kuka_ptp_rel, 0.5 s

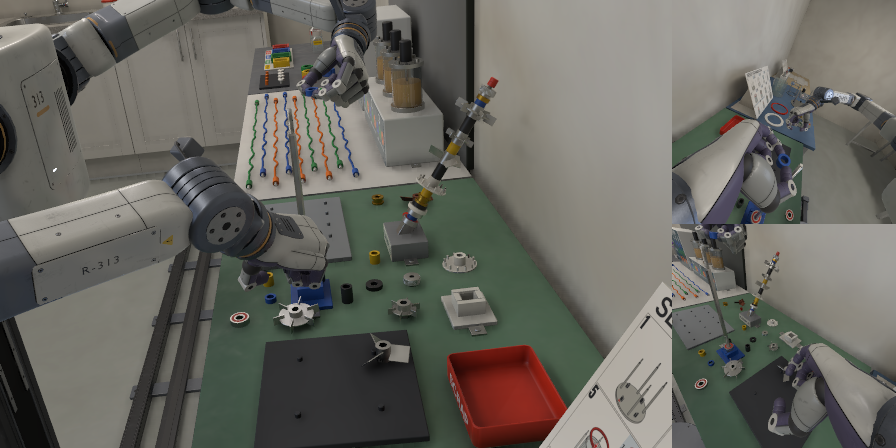R joints 74 84 -78 120 106 -46 11, 444 -252 200, -19 41 -89, 90 43 1, 22, tips 17 21 107, 17 72 108, 7 44 74, -10 40 66, -21 39 59. L joints 112 32 -121 79 3 67 155, 504 34 345, -75 -43 -50, -50 87 0, 7, tips 17 -31 106, 18 -61 108, 7 -45 63, -10 -43 56, -22 -42 51. Torso joints 653. Camera 491 -976 612, 3 90 -43, 99 -8 -9

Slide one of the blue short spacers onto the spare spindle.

R: PTP_REL {A1 -0.01, A2 -0.05, A3 0.00, A4 -0.06, A5 0.01, A6 -0.01, A7 -0.02}
R: GRIP(22.5)
L: PTP_REL {A1 0.84, A2 2.02, A3 0.74, A4 8.58, A5 0.11, A6 -6.83, A7 -0.57}
L: GRIP(0.0)
